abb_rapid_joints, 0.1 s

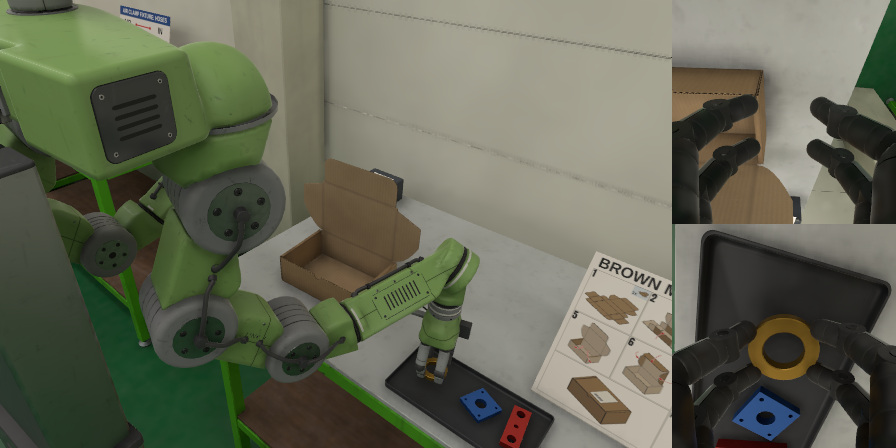R joints 23 -22 60 63 44 -125 9, 424 -344 845, 0 1 -100, 98 21 0, 37, tips 18 -27 146, 18 27 146, -18 25 146, -18 -26 146. L joints -9 -38 70 90 51 -139 -29, 435 150 979, 25 0 -97, 0 100 0, 37, tips 18 26 147, 18 -27 147, -18 -26 147, -18 26 146. Torso joints 757. Base. Camera -230 -596 1614, 67 51 -54, 61 -79 0
T_ROB_R: MoveAbsJ [23.3,-22.5,59.9,63.2,44.4,-125.3,8.5], vmax, fine, tool0;
T_ROB_R: g_MoveTo 37.4;
T_ROB_R: Set_thumb [18.4,-26.6,145.9];
T_ROB_R: Set_index [18.4,26.7,146.3];
T_ROB_R: Set_middle [-18.4,25.1,145.9];
T_ROB_R: Set_ring [-18.4,-26.2,146.3];
T_ROB_L: MoveAbsJ [-9.2,-37.7,70.5,90.0,50.8,-139.1,-28.5], vmax, fine, tool0;
T_ROB_L: g_MoveTo 36.5;
T_ROB_L: Set_thumb [17.9,26.0,146.6];
T_ROB_L: Set_index [18.4,-26.6,146.6];
T_ROB_L: Set_middle [-18.4,-26.2,146.7];
T_ROB_L: Set_ring [-18.4,26.4,146.5];
Set_torso [757.3];
Set_base [0.0,0.0,0.0];

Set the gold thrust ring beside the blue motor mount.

T_ROB_R: MoveAbsJ [26.2,-19.5,58.1,62.8,44.6,-126.5,-2.7], vmax, fine, tool0;
T_ROB_R: g_MoveTo 22.3;
T_ROB_R: Set_thumb [18.4,-15.6,141.9];
T_ROB_R: Set_index [18.4,7.7,140.2];
T_ROB_R: Set_middle [-18.4,10.1,140.8];
T_ROB_R: Set_ring [-18.4,-8.2,140.3];
T_ROB_L: g_MoveTo 36.3;
T_ROB_L: Set_thumb [18.0,25.4,146.6];
T_ROB_L: Set_index [18.4,-26.9,146.3];
T_ROB_L: Set_middle [-18.4,-26.1,146.5];
T_ROB_L: Set_ring [-18.4,26.9,146.4];
Set_base [0.1,-0.1,0.0];
